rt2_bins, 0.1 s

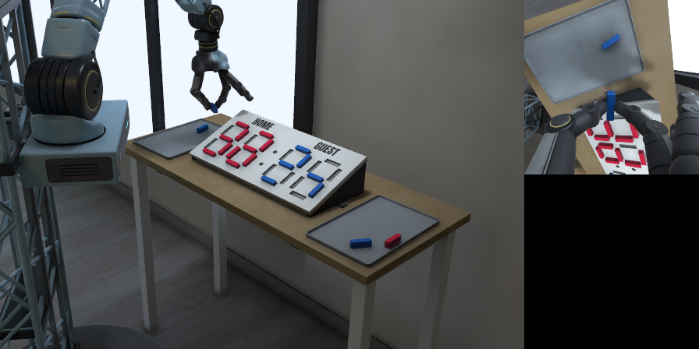R 414 557 152, 6 4 -100, 96 27 7, 10, tips 0 -20 176, 30 113 166, 0 14 178, -30 115 165. Base. Camera 331 -1405 822, 11 90 -43, 99 -12 1

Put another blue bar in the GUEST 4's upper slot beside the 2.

0 134 114 141 131 128 116 255 128 128 128 128 129 127 128 128 128 128 128 128 128 128 128
